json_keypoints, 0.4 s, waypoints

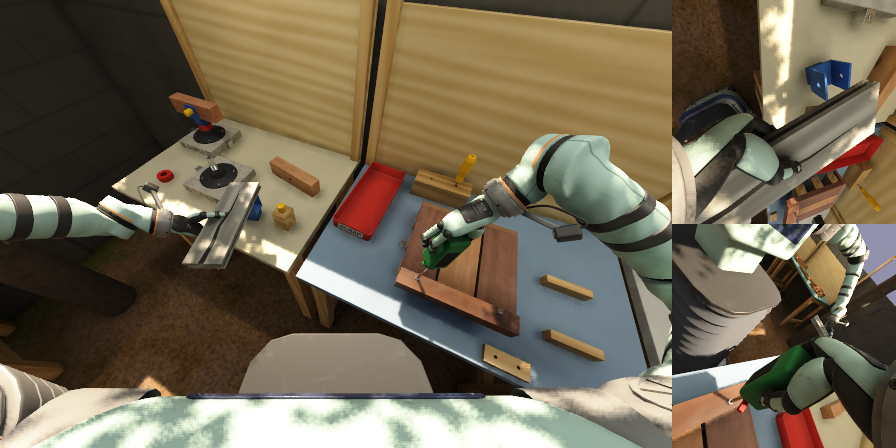R 304 -207 1079, 1 0 -100, -13 99 0, 36, tips 16 14 104, 17 62 105, 3 63 105. L 438 285 989, 37 -93 -2, 4 0 100, 15, tips 13 -25 104, 17 -53 105, 4 -53 105. Base. Head 0 52. Camera 92 1 1455, 58 0 -82, 0 -100 0
{"right": {"points": [303.5, -206.3, 1199.4, 307.9, -234.4, 1079.5, 300.5, -179.1, 1079.3], "thumb": [16.4, 14.0, 104.4], "index": [17.2, 62.3, 105.5], "middle": [2.9, 62.5, 105.0]}, "left": {"points": [393.6, 396.3, 991.7, 438.6, 284.7, 1006.5, 437.1, 284.9, 971.8], "thumb": [13.1, -25.5, 103.9], "index": [16.5, -53.0, 105.2], "middle": [3.6, -52.6, 105.5]}, "base": [0.0, 0.0, 0.000], "head": [-0.001, 0.908]}

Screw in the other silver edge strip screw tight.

{"right": {"points": [302.8, -207.7, 1201.1, 309.6, -227.0, 1081.2, 297.3, -189.1, 1081.1], "thumb": [24.8, 47.5, 93.4], "index": [17.0, 40.4, 99.3], "middle": [2.7, 51.3, 101.1]}, "left": {"points": [392.9, 396.7, 992.3, 437.7, 285.1, 999.8, 436.8, 285.2, 979.8], "thumb": [17.7, -53.3, 91.5], "index": [16.3, -29.9, 94.2], "middle": [3.3, -42.2, 101.0]}, "base": [-0.2, -0.2, 0.000], "head": [0.001, 0.906]}
